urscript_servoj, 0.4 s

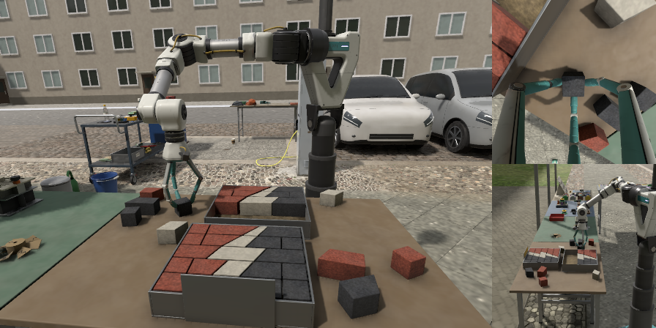R joints 82 113 -118 94 -89 54 -97, 182 -643 42, 0 0 -100, -21 -98 0, 40, tips 0 -32 198, 25 15 199, -16 9 198. Torso joints 471. Base. Camera 1026 -657 404, -92 26 -28, 28 96 -2
servoj([1.4280, 1.9669, -2.0543, 1.6365, -1.5596, 0.9456, -1.7009])
rq_move(196)
set_thumb([0.000, -0.032, 0.198])
set_index([0.025, 0.015, 0.199])
set_middle([-0.016, 0.009, 0.198])
set_torso([0.471])
set_base([0.000, 0.000, 0.0000])

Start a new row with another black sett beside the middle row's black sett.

servoj([1.4237, 1.9759, -2.0343, 1.6459, -1.5615, 0.9615, -1.7000])
rq_move(218)
set_thumb([0.000, -0.019, 0.196])
set_index([0.008, 0.002, 0.193])
set_middle([-0.001, 0.000, 0.193])
set_base([0.000, 0.000, -0.0001])
